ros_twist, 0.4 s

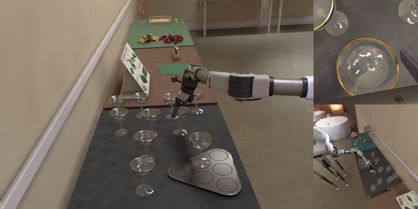R 785 -449 125, 32 -18 -93, -49 -87 -1, 110. Base. Camera 909 950 826, -1 -90 -43, -100 4 -6

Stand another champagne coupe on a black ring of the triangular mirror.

twist: {linear: {x: 0.003, y: 0.000, z: -0.051}, angular: {x: 0.00, y: 0.00, z: 0.00}}
gripper: {position: 0.110}
cmd_vel: {linear: {x: 0.000, y: 0.000}, angular: {z: 0.000}}
